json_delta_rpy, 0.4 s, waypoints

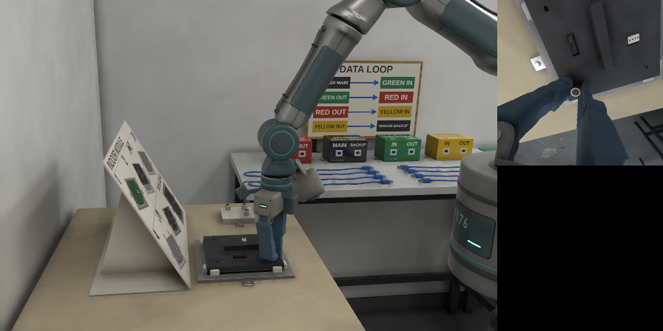R 604 -18 38, 1 0 -100, -60 -80 0, 15. Base. Camera 822 932 498, -16 -95 -27, -99 16 2

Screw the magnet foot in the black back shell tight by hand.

{"arm": {"position": {"x": -3.1, "y": 5.8, "z": 0.6}, "rotation": {"roll": 0.4, "pitch": 0.5, "yaw": -55.3}, "grip": 0.12}, "base": {"forward": 0.2, "left": -0.2, "turn_left": 0.0}}
